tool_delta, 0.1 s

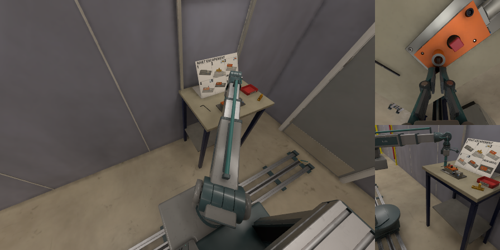R 301 644 743, 0 100 0, 98 0 -22, 8. Base. Camera 1558, 0 77 64, 100 0 0

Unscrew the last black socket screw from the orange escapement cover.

R502505500500500424498 B500500500
